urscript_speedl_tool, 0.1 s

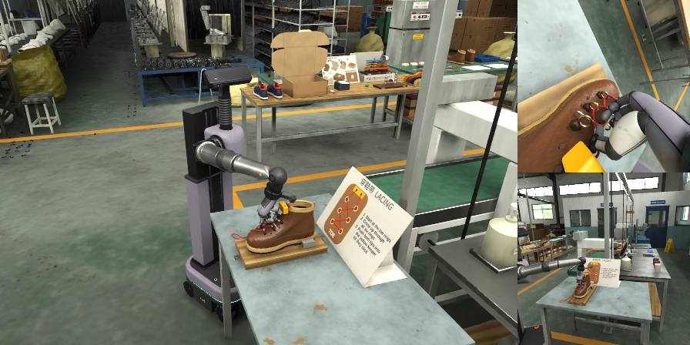R 48 826 1251, 33 89 32, -84 43 -32, 3, tips 14 28 90, 15 51 92, 5 36 62, -8 34 55. Base. Camera 968, 0 44 90, 100 1 0

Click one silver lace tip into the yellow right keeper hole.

speedl(in_tool([-0.001, 0.003, 0.029, 0.00, 0.00, 0.00]), a=5)
rq_move(244)
set_thumb([0.000, 0.000, 0.000])
set_index([0.000, 0.000, 0.000])
set_middle([0.000, 0.000, 0.000])
set_ring([0.000, 0.000, 0.000])
set_base([0.000, 0.000, 0.00])
